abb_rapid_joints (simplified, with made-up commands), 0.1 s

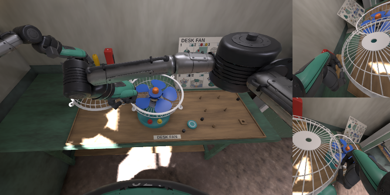R joints 87 -1 -94 98 61 -115 138, 371 83 1058, 1 1 -100, 74 -68 0, 5, tips 17 32 106, 18 60 108, 6 45 62, -10 43 56, -22 42 51. L joints 68 62 -67 88 93 -57 -23, 548 277 1059, 0 0 -100, -73 69 0, 5, tips 18 -32 107, 18 -59 109, 6 -44 63, -10 -43 56, -22 -42 52. Torso joints 374. Base. Head 0 49. Camera 88 1 1428, 64 0 -77, 0 -100 0
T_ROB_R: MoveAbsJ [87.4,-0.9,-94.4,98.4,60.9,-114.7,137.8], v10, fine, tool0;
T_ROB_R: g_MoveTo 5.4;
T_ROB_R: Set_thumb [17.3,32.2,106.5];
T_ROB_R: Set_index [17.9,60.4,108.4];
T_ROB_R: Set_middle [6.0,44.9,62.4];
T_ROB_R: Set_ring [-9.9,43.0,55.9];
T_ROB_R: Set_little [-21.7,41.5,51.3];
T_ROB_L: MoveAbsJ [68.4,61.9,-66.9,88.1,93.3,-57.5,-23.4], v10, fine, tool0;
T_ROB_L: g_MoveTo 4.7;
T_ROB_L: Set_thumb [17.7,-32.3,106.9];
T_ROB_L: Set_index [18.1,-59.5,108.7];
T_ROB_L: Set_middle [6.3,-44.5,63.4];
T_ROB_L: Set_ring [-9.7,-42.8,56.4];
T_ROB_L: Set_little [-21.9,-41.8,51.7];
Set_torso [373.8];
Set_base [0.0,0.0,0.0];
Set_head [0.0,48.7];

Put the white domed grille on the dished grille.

T_ROB_R: MoveAbsJ [93.4,6.7,-98.3,106.4,66.2,-110.8,139.2], v400, fine, tool0;
T_ROB_R: g_MoveTo 0.0;
T_ROB_R: Set_thumb [18.4,38.2,103.3];
T_ROB_R: Set_index [19.1,53.4,104.9];
T_ROB_R: Set_middle [6.0,44.9,62.3];
T_ROB_R: Set_ring [-10.1,43.3,55.6];
T_ROB_R: Set_little [-21.3,41.5,51.3];
T_ROB_L: MoveAbsJ [70.9,58.9,-69.5,90.9,89.6,-56.9,-16.3], v300, fine, tool0;
T_ROB_L: g_MoveTo 0.0;
T_ROB_L: Set_thumb [18.6,-39.3,103.5];
T_ROB_L: Set_index [19.4,-52.8,105.4];
T_ROB_L: Set_middle [6.3,-44.5,63.3];
T_ROB_L: Set_ring [-9.8,-43.0,56.1];
T_ROB_L: Set_little [-21.7,-41.8,51.8];
Set_torso [371.8];
Set_base [-0.1,-0.1,0.0];
